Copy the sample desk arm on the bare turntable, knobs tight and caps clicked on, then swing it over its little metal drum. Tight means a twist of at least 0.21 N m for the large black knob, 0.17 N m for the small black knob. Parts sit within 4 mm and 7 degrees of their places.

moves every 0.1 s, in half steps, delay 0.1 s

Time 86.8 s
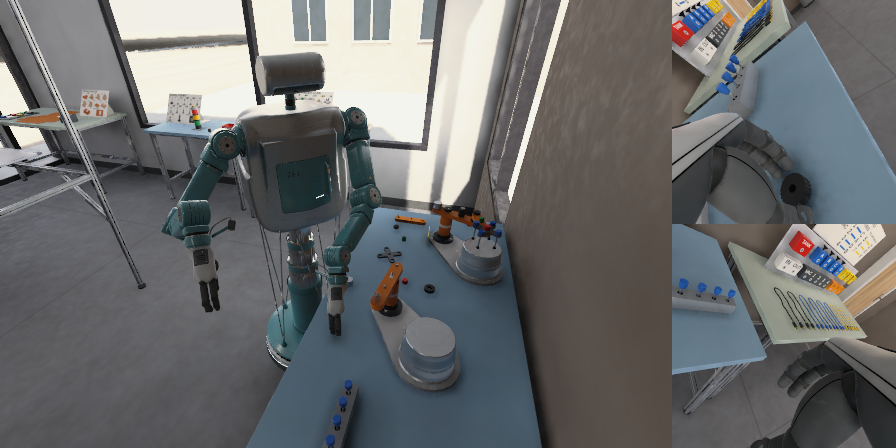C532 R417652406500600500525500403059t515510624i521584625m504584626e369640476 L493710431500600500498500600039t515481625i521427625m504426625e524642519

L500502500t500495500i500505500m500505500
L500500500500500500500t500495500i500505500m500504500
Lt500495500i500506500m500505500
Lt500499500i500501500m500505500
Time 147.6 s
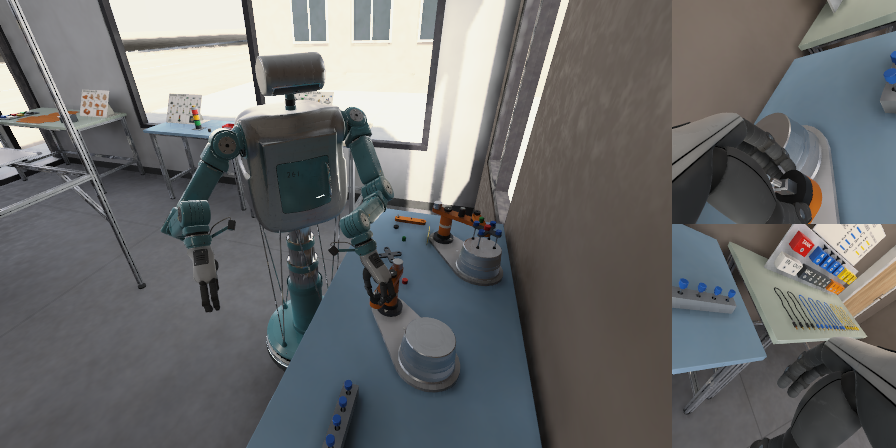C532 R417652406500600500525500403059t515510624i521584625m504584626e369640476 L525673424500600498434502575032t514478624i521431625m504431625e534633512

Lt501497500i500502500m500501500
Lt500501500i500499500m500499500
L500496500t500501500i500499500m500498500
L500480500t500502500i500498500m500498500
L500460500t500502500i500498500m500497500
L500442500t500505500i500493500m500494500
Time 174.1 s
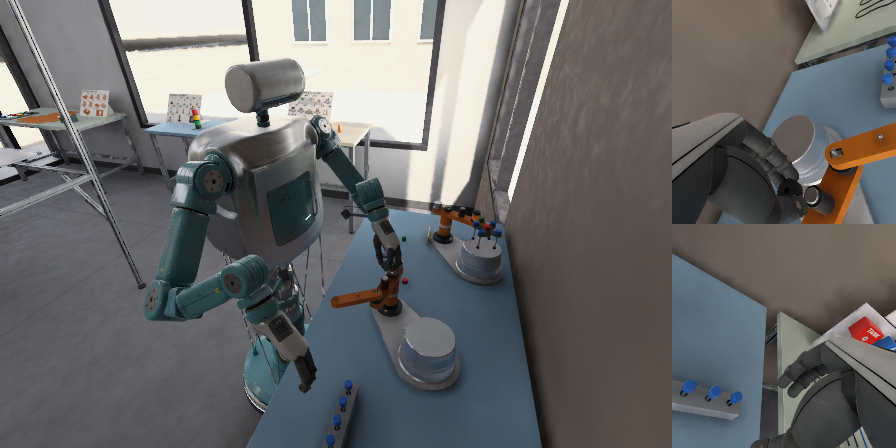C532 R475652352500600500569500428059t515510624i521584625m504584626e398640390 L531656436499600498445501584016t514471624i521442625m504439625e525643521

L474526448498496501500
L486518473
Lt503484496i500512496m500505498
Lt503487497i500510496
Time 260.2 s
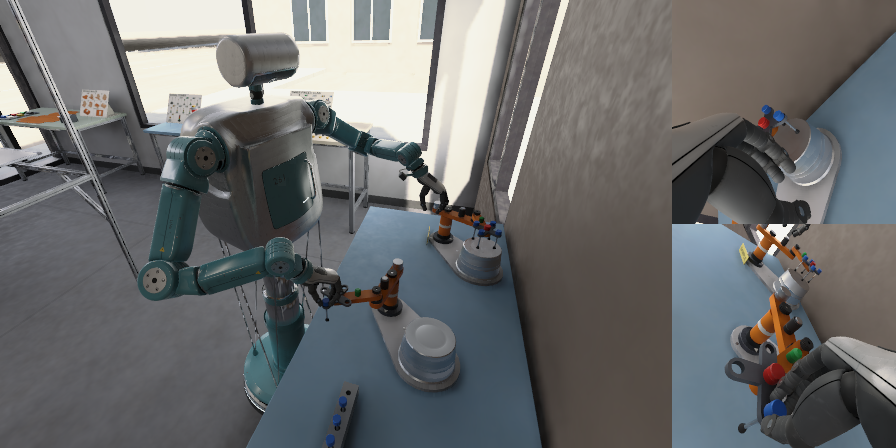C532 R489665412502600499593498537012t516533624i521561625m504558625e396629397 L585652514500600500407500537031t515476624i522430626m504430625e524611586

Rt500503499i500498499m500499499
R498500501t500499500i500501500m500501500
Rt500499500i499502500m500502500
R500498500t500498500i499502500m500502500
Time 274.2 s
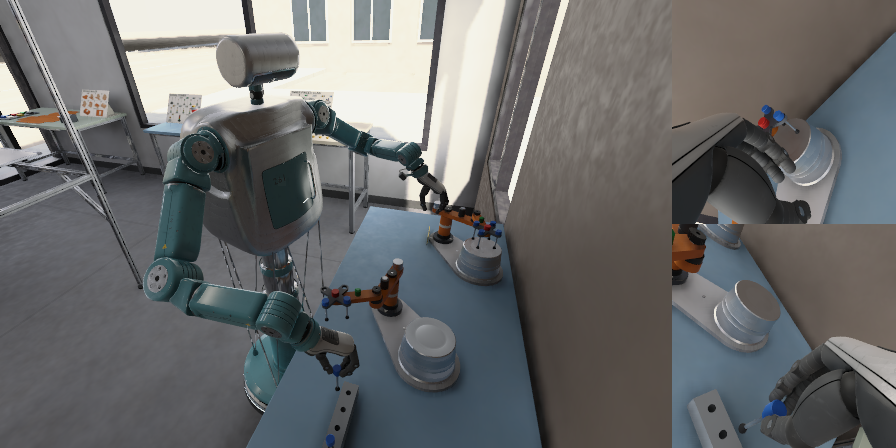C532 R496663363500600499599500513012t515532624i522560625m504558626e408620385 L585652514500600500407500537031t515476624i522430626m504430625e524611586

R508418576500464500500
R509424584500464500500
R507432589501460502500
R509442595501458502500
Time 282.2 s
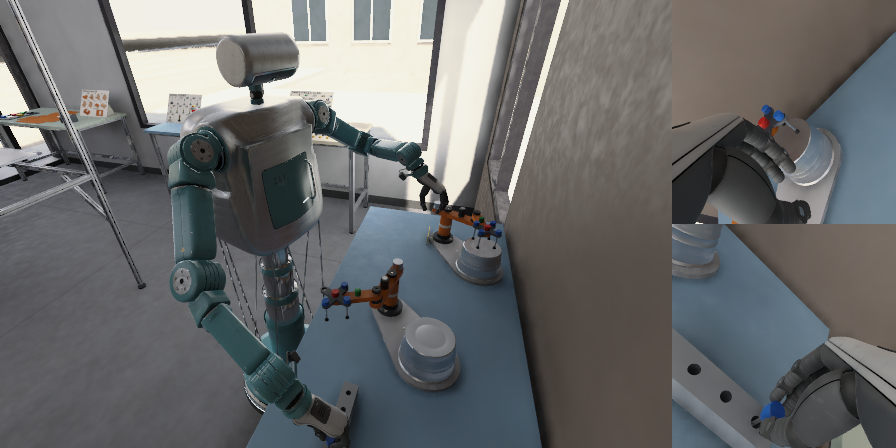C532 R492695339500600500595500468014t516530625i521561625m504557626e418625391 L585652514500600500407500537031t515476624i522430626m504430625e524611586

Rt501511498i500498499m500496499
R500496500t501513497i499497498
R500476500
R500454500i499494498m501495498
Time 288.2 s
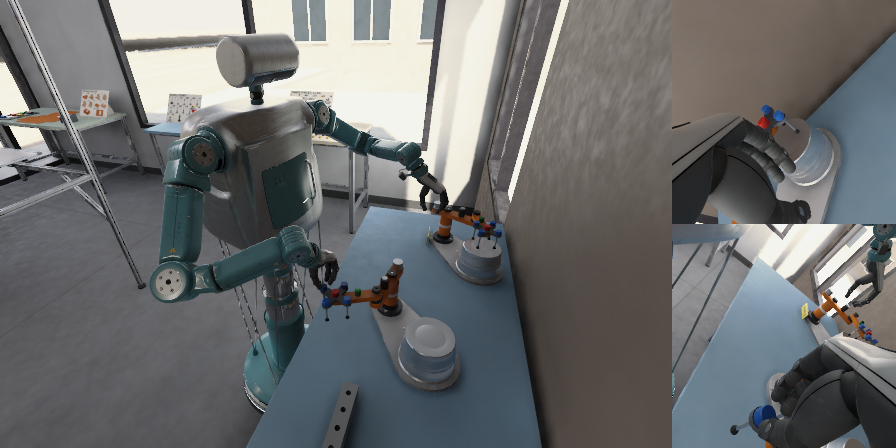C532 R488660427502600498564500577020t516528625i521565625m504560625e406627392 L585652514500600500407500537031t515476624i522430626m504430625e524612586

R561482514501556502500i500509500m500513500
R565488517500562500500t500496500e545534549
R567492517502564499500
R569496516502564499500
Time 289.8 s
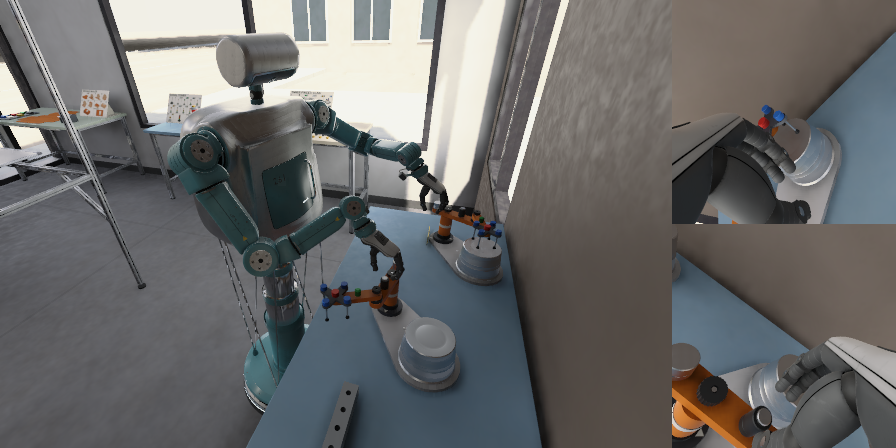C532 R533661438500600500585500448046t516516625i521577625m504577625e446635425 L585652514500600500407500537031t515476624i522430626m504430625e524611586

R502512499t500507500i500495500m501495500
R502526499
R502534499498498501500t500507500i500495500m500495500
R500536500t499506500i500495500m500495500
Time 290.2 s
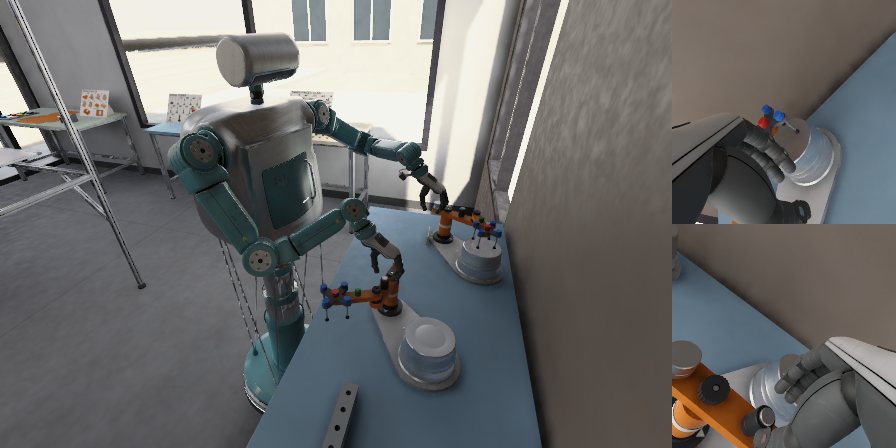C532 R533663438500600500585500448038t516521625i521574625m504574625e445636426 L585652514500600500407500537031t515476624i522430626m504430625e524611586

R501530502t499505500i500495500m500495500
R501520502t500505500i500495500m500495500
R502510499t500505500i500495500m500495500
R500504500t500500499i500495500m500495500
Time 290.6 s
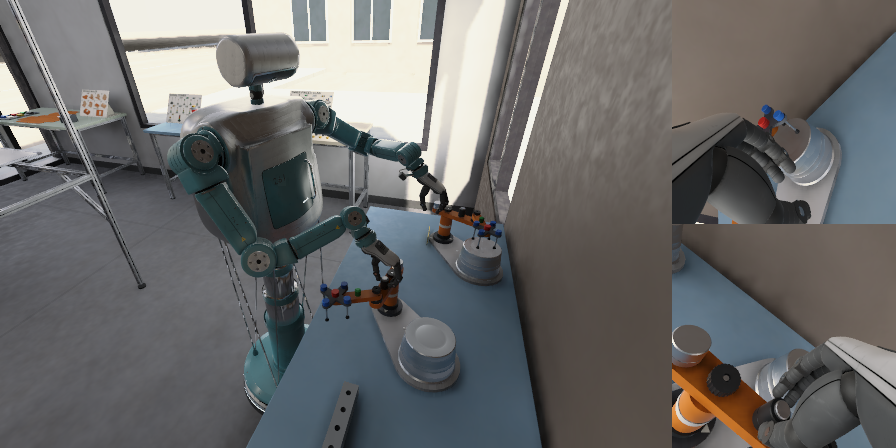C532 R533669438500600499586500449026t515527625i521568625m504568625e444636426 L585652514500600500407500537031t515476624i522430626m504430625e524611586

Ri500495500m500495500
Ri500495500m500495500
Rt500502500i500499500m500500499
Rt501507499i500498499m500500499
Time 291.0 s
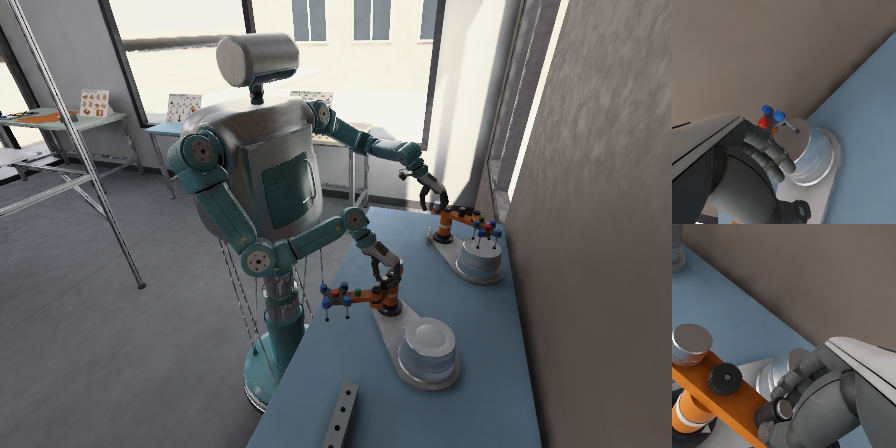C532 R533670438500600499586500449022t515527624i521564626m504563626e444637426 L585652514500600500407500537031t515476624i522430626m504430625e524611586

Rt501512498i500496498m500499499
Rt501512497i500494498m500497499
R502500499i500493498m500496499
R503500498500494500500t500507498i500495498m500497499
R507498495500488500500i499495499
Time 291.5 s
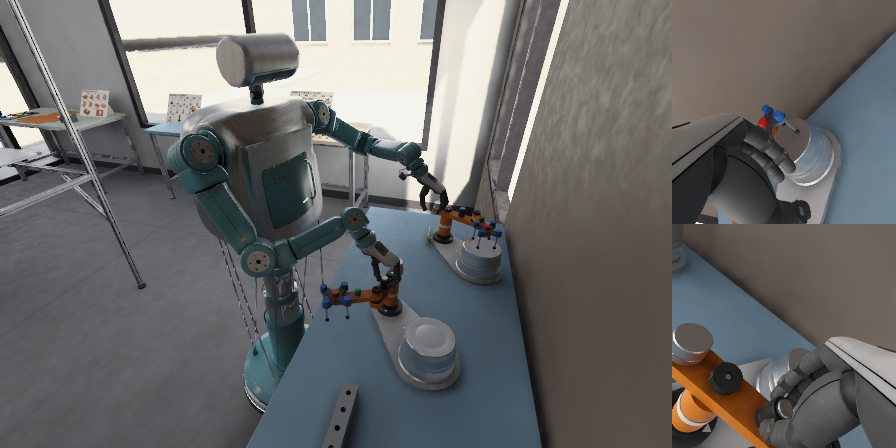C532 R533670438500600499586500449019t515529624i521563625m504563625e444637426 L585652514500600500407500537031t515476624i522430626m504430625e524611586

R512498492500478500500
R516500492500470500500t500509498
R519500492502464499500t500511498
R520500494502462499500t500512497i500495498
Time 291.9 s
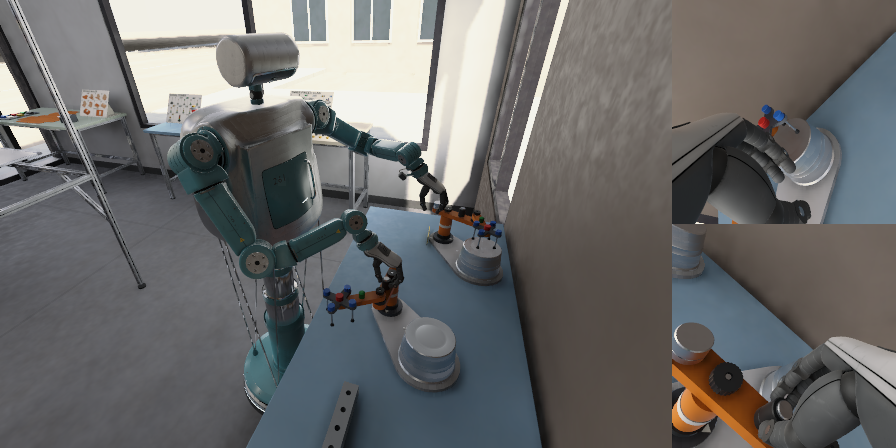C532 R535670437500600499592500462020t515528624i521562625m504562625e444635423 L585652514500600500407500537031t515476624i522430626m504430625e524611586

R522500493500460500500
R521500495500460500500
R522500497500460500500
R522498500500460500500
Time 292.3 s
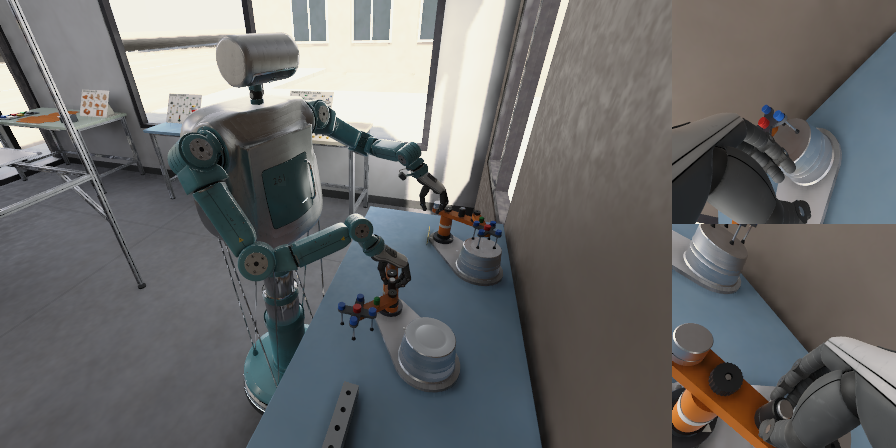C532 R539670436500600500599500489019t515529624i521563625m504563625e446632416 L585652514500600500407500537031t515476624i522430626m504430625e524611586

R522498500501458497500
R523500501502458499500
R521500503500460500500
R521498505500460500500
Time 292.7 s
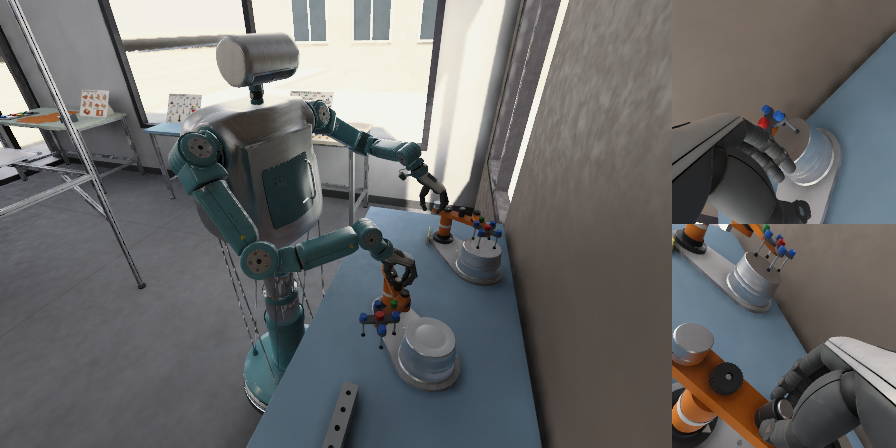C532 R543670436500600500598500519019t515529624i521563625m504563625e450627412 L585652514500600500407500537031t515476624i522430626m504430625e524611586

R522500507502460499500
R522498507502460499500
R521498510500460500500
R520500511500460500500
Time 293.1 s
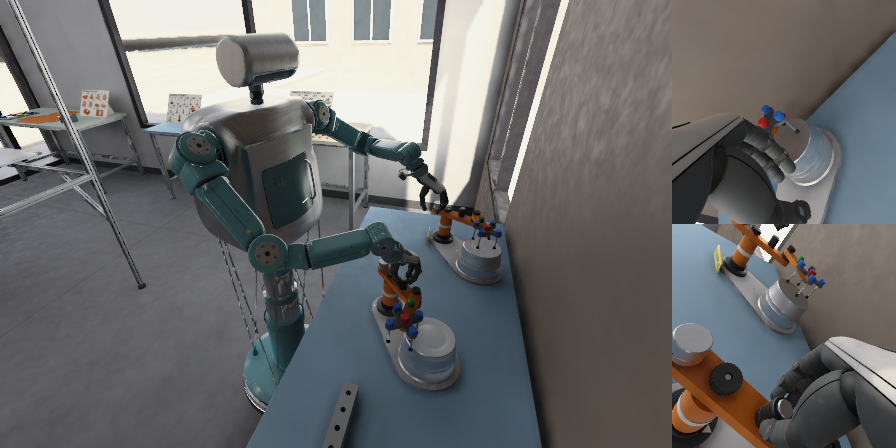C532 R547670437500600500589500546019t515529624i521563625m504563625e457622411 L585652514500600500407500537031t515476624i522430626m504430625e524611586

R518498512499464498500
R515498512500468500500
R511500509502476499500
R507498507502484499500e519480504
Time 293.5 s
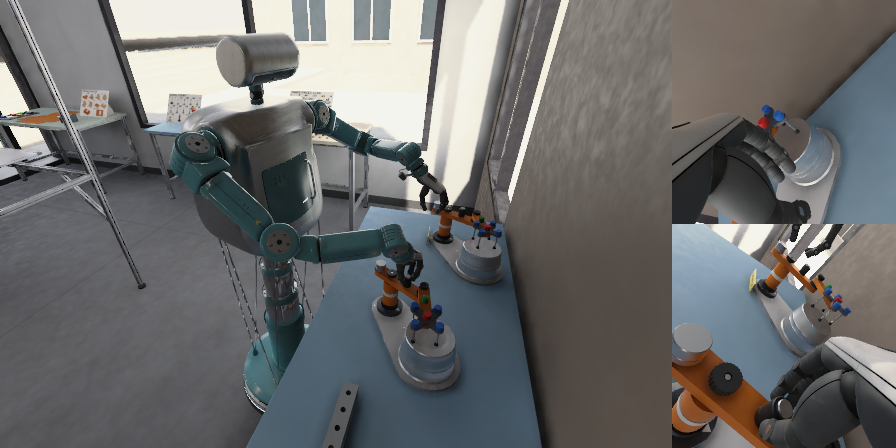C532 R550670440500600500574500568019t515529624i521563625m504563625e464616414 L585652514500600500407500537031t515476624i522430626m504430625e524611586

R504498502500492500500
hold
hold
Rt500508498i499495499
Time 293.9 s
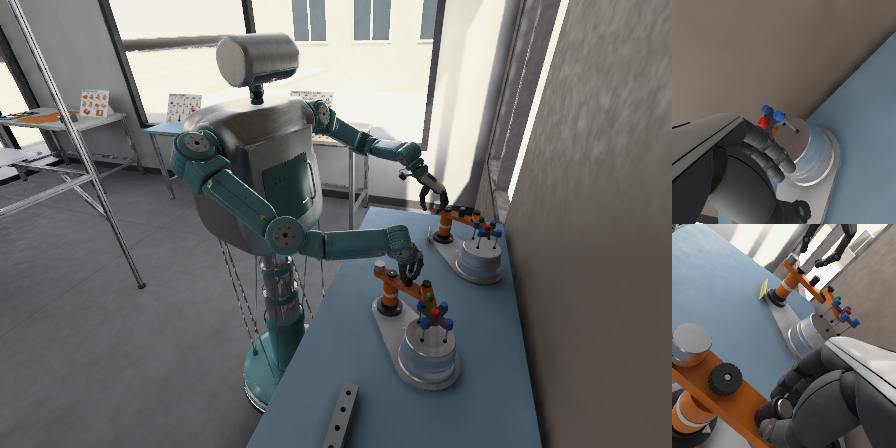C532 R551670440500600500568500573019t515529624i521563625m504563625e467613415 L585652514500600500407500537031t515476624i522430626m504430625e524611586

Rt500503500i500498500m500499500e501494494
R503496501t500499500i500501500m500501500
R502492499t500499500m500502500
R500474500t500498500i500502500m500502500e499490484
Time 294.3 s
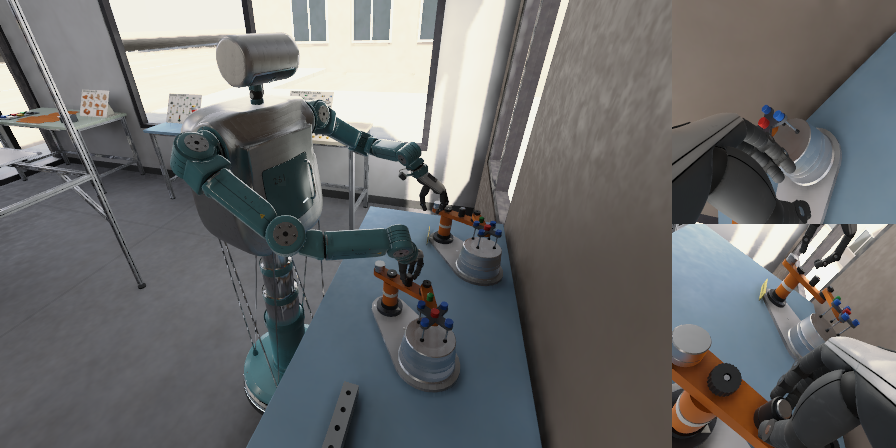C532 R551669440500600500568500573022t516527625i521564625m504564625e467612414 L585652514500600500407500537031t515476624i522430626m504430625e524611586

R499454498t500498500i500502500m500503500
R489440488t500495500i500506500m500507500
R477436477t500494500i500507500m500508500
R460442455i500506500
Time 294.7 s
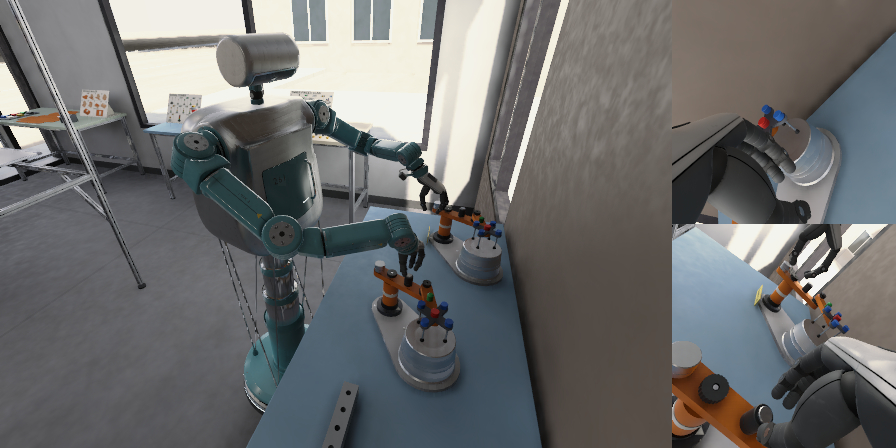C532 R550659439501600500568499573030t515524625i521568625m504569625e466610409 L585652514500600500407500537031t515476624i522430626m504430625e524611586

R446448438
R438450426t500499500
R435452426
R436452427
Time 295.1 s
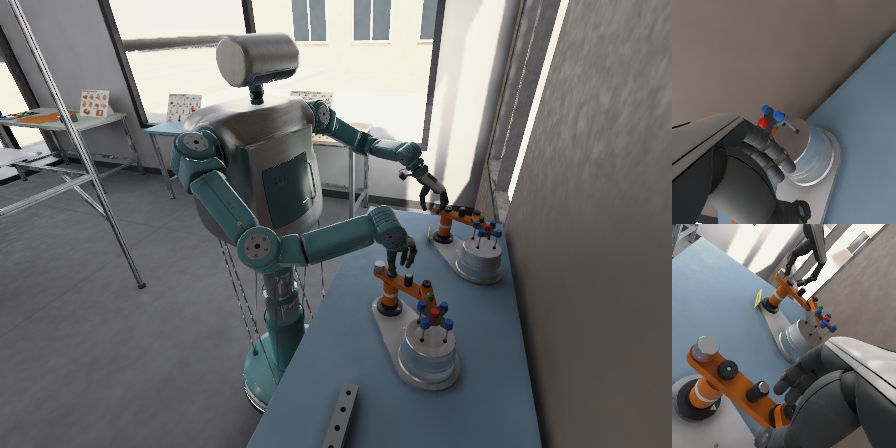C532 R541649428501600500569499573038t515520625i521573625m504573625e456609396 L585652514500600500407500537031t515476624i522430626m504430625e524611586

R438452431
R450460440
R461470454
R479484476
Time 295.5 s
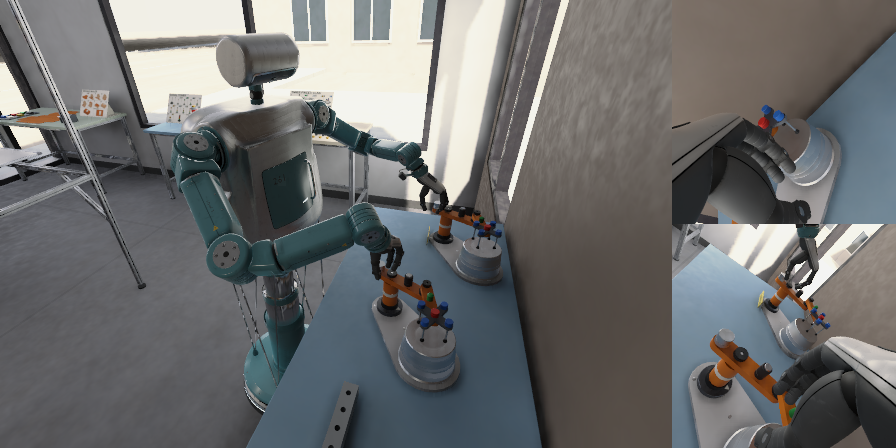C532 R527639412501600500568499573038t515520625i521573625m504573625e445607386 L585652514500600500407500537031t515476624i522430626m504430625e524611586

hold
R500500500
hold
hold
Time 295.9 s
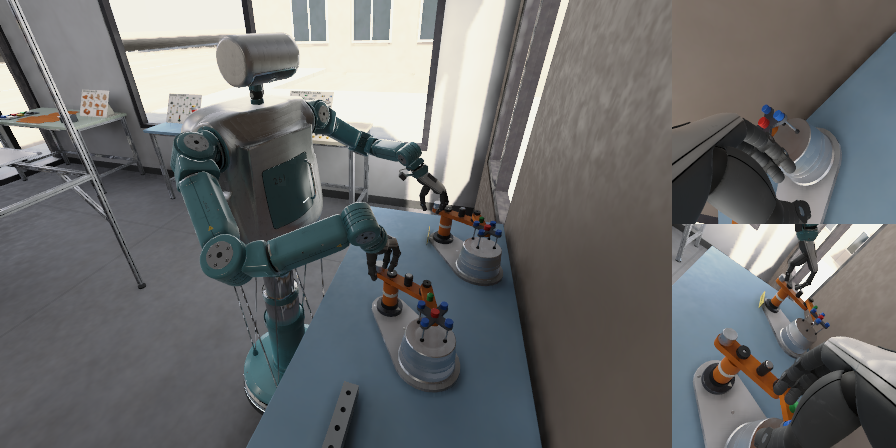C532 R525637410500600500568499573038t515520625i521573625m504573625e442606384 L585652514500600500407500537031t515476624i522430626m504430625e524611586

hold
hold
hold
hold
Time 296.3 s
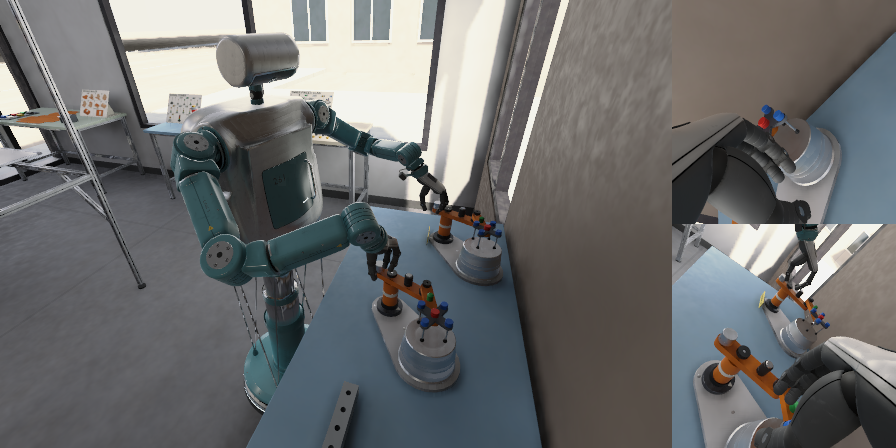C532 R525637410500600500568500573038t515520625i521573625m504573625e442606384 L585652514500600500407500537031t515476624i522430626m504430625e524611586

hold
hold
hold
hold
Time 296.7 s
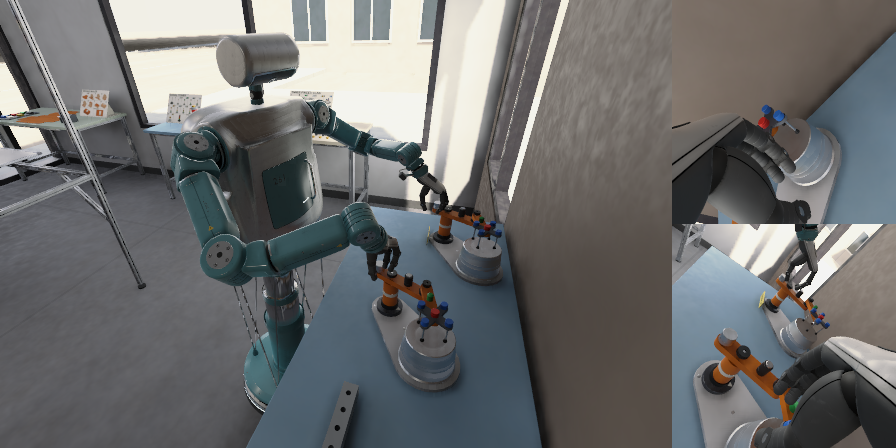C532 R525637410500600500568500573038t515520625i521573625m504573625e442606384 L585652514500600500407500537031t515476624i522430626m504430625e524611586

done
